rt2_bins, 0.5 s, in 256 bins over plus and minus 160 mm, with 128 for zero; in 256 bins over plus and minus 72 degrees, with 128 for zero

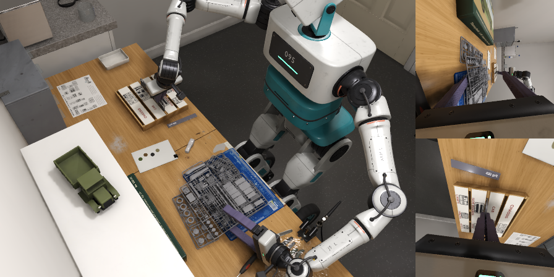R 481 -320 73, 1 -43 -90, 100 8 -2, 3. L 518 267 73, 22 -94 -26, 14 -24 96, 105. Base. Camera 856 643 1127, -33 -52 -79, -86 51 2

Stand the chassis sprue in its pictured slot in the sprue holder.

0 128 124 121 136 129 128 255 129 125 129 128 128 128 117 128 128 128
